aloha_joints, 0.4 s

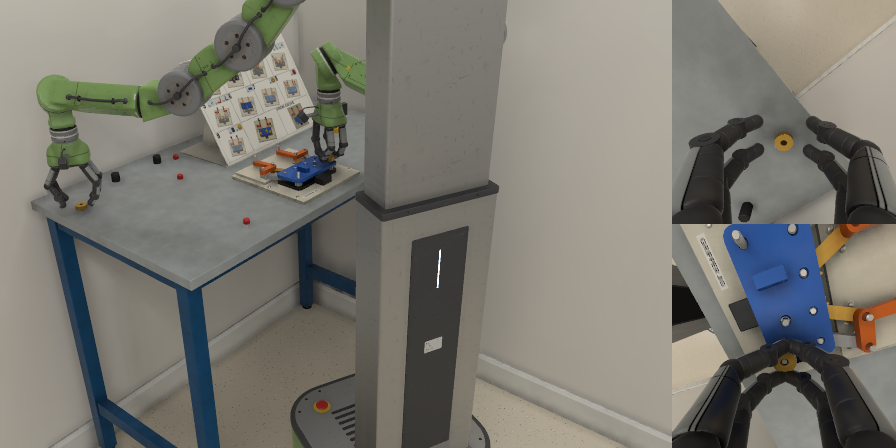R joints -38 -15 27 97 127 139 156, 339 1 56, 0 0 -100, 99 14 0, 0, tips 20 0 143, 18 8 148, -18 3 145, -18 -3 144. L joints 52 37 3 50 144 110 -14, 414 627 42, 0 0 -100, 28 96 0, 47, tips 18 32 146, 18 -31 147, -18 -31 146, -18 31 146. Torso joints 830. Base. Camera -1185 742 776, 79 -39 -48, -45 -89 -1
[0.910, 0.646, 0.057, 0.880, 2.518, 1.928, -0.246, 0.37, 0.018, 0.032, 0.146, 0.018, -0.031, 0.147, -0.018, -0.031, 0.146, -0.018, 0.031, 0.146, -0.655, -0.268, 0.463, 1.697, 2.213, 2.423, 2.730, 0.00, 0.020, 0.000, 0.143, 0.018, 0.008, 0.148, -0.018, 0.003, 0.145, -0.018, -0.003, 0.144, 0.830, 0.000, 0.000, 0.000]

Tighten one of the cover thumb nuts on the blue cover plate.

[0.912, 0.646, 0.057, 0.880, 2.519, 1.927, -0.247, 0.37, 0.018, 0.031, 0.147, 0.018, -0.032, 0.147, -0.018, -0.031, 0.146, -0.018, 0.031, 0.146, -0.658, -0.270, 0.472, 1.697, 2.203, 2.434, 2.717, 0.10, 0.019, -0.017, 0.147, 0.018, 0.017, 0.147, -0.018, 0.017, 0.147, -0.018, -0.016, 0.147, 0.830, 0.000, 0.000, 0.000]
